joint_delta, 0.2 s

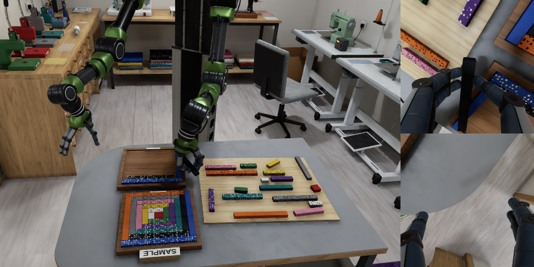R joints -9 45 40 14 -110 22, 685 -99 97, 20 2 -98, 96 -22 19, 126, tips 0 -75 146, 12 74 147, -12 74 147. L joints 14 15 85 18 -84 132, 556 337 74, -22 16 -96, 80 -54 -27, 15, tips 0 16 145, 12 -15 147, -12 -15 147. Torso joints 732. Base. Camera 1437 773 828, -77 -36 -52, -45 89 4

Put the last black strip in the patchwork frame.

R500500501500500500500 L401496495494457425486t500492497i500507497m500508497 B500500500
